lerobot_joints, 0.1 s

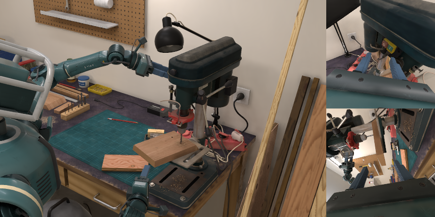R joints 33 16 -60 100 -116 14 -117, 442 154 186, 36 93 0, 0 0 -100, 72. L joints 130 83 -108 98 -100 44 16, 566 467 452, 93 -5 -37, -6 -100 -3, 52. Torso joints 464. Camera 253 -933 1008, 19 87 -45, 98 -20 3
{"right_j1.pos": 32.6, "right_j2.pos": 16.1, "right_j3.pos": -60.2, "right_j4.pos": 100.2, "right_j5.pos": -116.0, "right_j6.pos": 13.6, "right_j7.pos": -116.8, "right_grip.pos": 65, "left_j1.pos": 130.0, "left_j2.pos": 82.7, "left_j3.pos": -108.4, "left_j4.pos": 98.0, "left_j5.pos": -99.5, "left_j6.pos": 44.0, "left_j7.pos": 15.6, "left_grip.pos": 47, "t1.pos": 464.1}

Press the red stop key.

{"right_j1.pos": 32.6, "right_j2.pos": 16.1, "right_j3.pos": -60.2, "right_j4.pos": 100.2, "right_j5.pos": -116.0, "right_j6.pos": 13.6, "right_j7.pos": -116.8, "right_grip.pos": 65, "left_j1.pos": 128.8, "left_j2.pos": 80.8, "left_j3.pos": -108.5, "left_j4.pos": 95.4, "left_j5.pos": -98.8, "left_j6.pos": 42.6, "left_j7.pos": 15.0, "left_grip.pos": 11, "t1.pos": 464.2}
